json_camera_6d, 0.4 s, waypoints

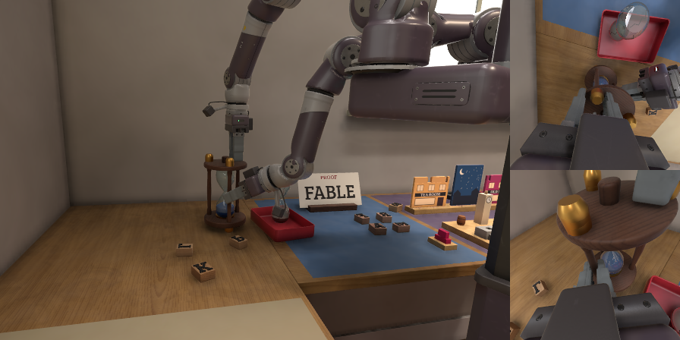R -70 75 902, -79 37 49, 47 -16 87, 12. L -57 -42 966, -3 98 21, 31 21 -93, 35. Base. Camera 365, 3 -98 -21
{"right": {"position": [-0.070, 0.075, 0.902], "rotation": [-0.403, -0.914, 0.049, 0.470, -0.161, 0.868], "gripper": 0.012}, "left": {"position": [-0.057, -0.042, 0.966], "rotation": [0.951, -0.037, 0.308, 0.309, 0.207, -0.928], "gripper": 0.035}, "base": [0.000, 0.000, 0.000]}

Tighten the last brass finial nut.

{"right": {"position": [-0.069, 0.076, 0.902], "rotation": [-0.411, -0.910, 0.057, 0.472, -0.159, 0.867], "gripper": 0.000}, "left": {"position": [-0.051, -0.042, 0.965], "rotation": [0.951, -0.037, 0.308, 0.309, 0.207, -0.928], "gripper": 0.020}, "base": [0.000, 0.000, 0.000]}
